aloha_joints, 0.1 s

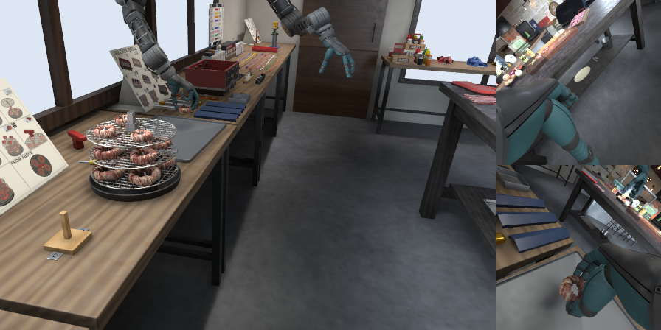R joints -64 1 26 118 72 -55 -95, 82 -327 950, 0 1 -100, 72 70 0, 44, tips 15 17 124, 24 75 125, 6 76 125, -10 40 58. L joints 33 18 -53 94 8 -78 53, 561 45 1103, 0 0 -100, -100 0 0, 96, tips 15 12 123, 21 -106 124, 4 -106 125, -13 -107 122. Torso joints 638. Base. Camera 1032 -1449 1368, -45 79 -42, 86 52 5
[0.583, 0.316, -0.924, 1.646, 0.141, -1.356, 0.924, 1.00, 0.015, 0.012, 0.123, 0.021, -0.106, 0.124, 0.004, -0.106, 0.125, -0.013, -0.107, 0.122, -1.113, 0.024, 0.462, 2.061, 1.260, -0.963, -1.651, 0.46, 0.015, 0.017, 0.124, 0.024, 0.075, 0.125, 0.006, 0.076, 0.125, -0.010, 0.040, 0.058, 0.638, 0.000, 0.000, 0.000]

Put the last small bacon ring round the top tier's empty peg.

[0.582, 0.317, -0.925, 1.645, 0.140, -1.355, 0.925, 1.00, 0.015, 0.012, 0.123, 0.021, -0.106, 0.124, 0.004, -0.106, 0.125, -0.013, -0.107, 0.122, -1.059, 0.047, 0.562, 2.070, 1.278, -0.982, -1.489, 0.30, 0.016, 0.031, 0.122, 0.023, 0.068, 0.124, 0.006, 0.070, 0.124, -0.010, 0.041, 0.057, 0.638, 0.000, 0.000, 0.000]
